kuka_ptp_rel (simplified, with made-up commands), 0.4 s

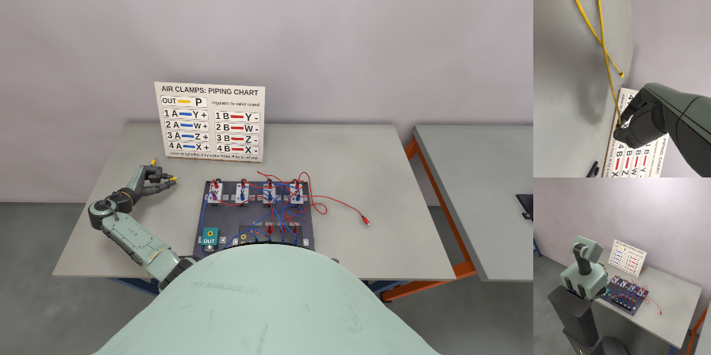R joints -56 27 64 -66 -75 13, 600 370 54, 45 -73 -51, 86 51 3, 0, tips 19 44 149, 21 71 150, 8 54 76, -13 51 68. Torso joints 703. Base. Head 0 56. Camera 101 1 811, 56 0 -83, 0 -100 0

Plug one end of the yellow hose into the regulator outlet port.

PTP_REL {A1 0.62, A2 -2.47, A3 12.00, A4 6.29, A5 -2.98, A6 -6.83}
GRIP(0.5)
SET_thumb({thumb_x 0.7, thumb_y 2.1, thumb_z -1.8})
SET_ring({ring_x 0.0, ring_y 1.0, ring_z -0.7})
